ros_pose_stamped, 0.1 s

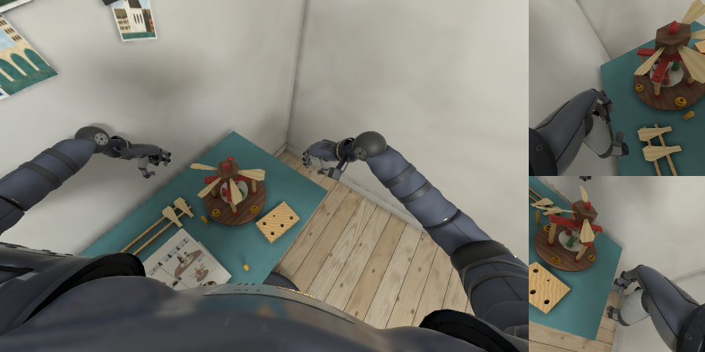R 520 -100 263, 5 -2 -100, 58 81 1, 30, tips 15 25 124, 24 69 125, 7 70 126, -9 40 65, -21 39 60. L 450 448 221, -22 -10 -97, -92 36 17, 25, tips 16 -19 107, 16 -75 108, 6 -43 74, -10 -40 66, -21 -39 60. Base. Camera 117 11 819, 52 8 -85, 15 -99 0
right_pose: {position: {x: 0.5195, y: -0.0996, z: 0.2633}, orientation: {x: 0.306, y: 0.952, z: -0.004, w: 0.029}}
right_gripper: {position: 0.0297}
right_thumb: {thumb_x: 0.0146, thumb_y: 0.0245, thumb_z: 0.1245}
right_index: {index_x: 0.0235, index_y: 0.0688, index_z: 0.1252}
right_middle: {middle_x: 0.0067, middle_y: 0.0697, middle_z: 0.1257}
right_ring: {ring_x: -0.0095, ring_y: 0.0405, ring_z: 0.0655}
right_little: {little_x: -0.0209, little_y: 0.0393, little_z: 0.0596}
left_pose: {position: {x: 0.4500, y: 0.4475, z: 0.2210}, orientation: {x: 0.566, y: -0.816, z: -0.023, w: 0.117}}
left_gripper: {position: 0.0245}
left_thumb: {thumb_x: 0.0161, thumb_y: -0.0193, thumb_z: 0.1067}
left_index: {index_x: 0.0163, index_y: -0.0745, index_z: 0.1076}
left_middle: {middle_x: 0.0063, middle_y: -0.0432, middle_z: 0.0739}
left_ring: {ring_x: -0.0102, ring_y: -0.0401, ring_z: 0.0659}
left_little: {little_x: -0.0212, little_y: -0.0391, little_z: 0.0596}
base: {forward: 0.0000, left: 0.0000, turn_left: 0.000}

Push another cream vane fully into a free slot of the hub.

right_pose: {position: {x: 0.5203, y: -0.1003, z: 0.2630}, orientation: {x: 0.306, y: 0.952, z: -0.004, w: 0.029}}
right_gripper: {position: 0.0295}
right_thumb: {thumb_x: 0.0148, thumb_y: 0.0244, thumb_z: 0.1245}
right_middle: {middle_x: 0.0066, middle_y: 0.0700, middle_z: 0.1256}
right_little: {little_x: -0.0207, little_y: 0.0393, little_z: 0.0597}
left_pose: {position: {x: 0.4225, y: 0.4519, z: 0.1739}, orientation: {x: 0.536, y: -0.838, z: -0.002, w: 0.102}}
left_thumb: {thumb_x: 0.0159, thumb_y: -0.0195, thumb_z: 0.1068}
left_index: {index_x: 0.0161, index_y: -0.0747, index_z: 0.1079}
left_middle: {middle_x: 0.0063, middle_y: -0.0432, middle_z: 0.0735}
left_ring: {ring_x: -0.0103, ring_y: -0.0402, ring_z: 0.0654}
left_little: {little_x: -0.0208, little_y: -0.0390, little_z: 0.0596}
base: {forward: 0.0000, left: 0.0001, turn_left: 0.000}
